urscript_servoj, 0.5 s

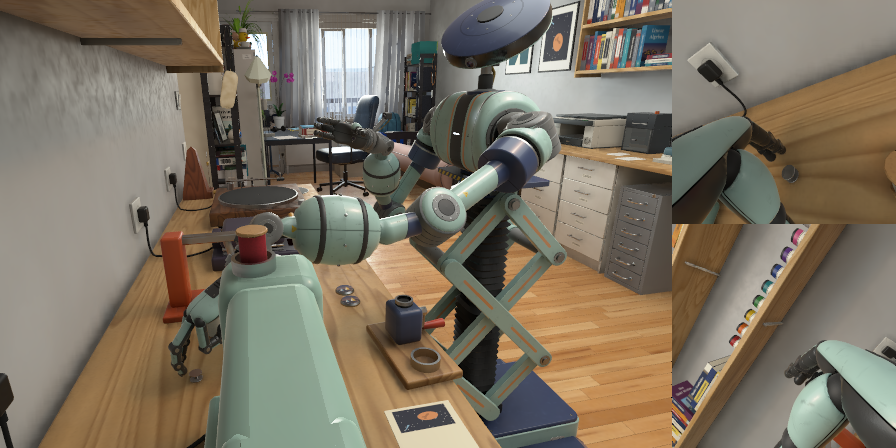R joints 23 15 -29 146 5 -52 104, 442 3 353, 32 94 12, 91 -34 25, 96, tips 15 -12 123, 21 106 124, 4 106 125, -13 107 122. L joints 64 27 -30 41 22 -64 29, 762 444 37, 1 0 -100, -87 -49 -1, 96, tips 15 10 124, 24 -103 125, 7 -103 125, -10 -40 66. Torso joints 323. Camera 677 1074 445, -19 -93 -30, -98 20 -2
servoj([0.3955, 0.2615, -0.5131, 2.5477, 0.0874, -0.9067, 1.8236]) # right
rq_move(0) # right
set_thumb([0.015, -0.012, 0.123]) # right
set_index([0.021, 0.106, 0.124]) # right
set_middle([0.004, 0.106, 0.125]) # right
set_ring([-0.013, 0.107, 0.122]) # right
servoj([1.1170, 0.4693, -0.5295, 0.7092, 0.3814, -1.1167, 0.5083]) # left
rq_move(0) # left
set_thumb([0.015, 0.010, 0.124]) # left
set_index([0.024, -0.103, 0.125]) # left
set_middle([0.007, -0.103, 0.125]) # left
set_ring([-0.010, -0.040, 0.066]) # left
set_torso([0.323])

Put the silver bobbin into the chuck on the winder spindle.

servoj([1.1114, 0.4523, -0.5297, 0.6559, 0.3758, -1.0662, 0.5029]) # left
set_thumb([0.015, 0.009, 0.124]) # left
set_middle([0.007, -0.104, 0.125]) # left
set_ring([-0.010, -0.041, 0.066]) # left
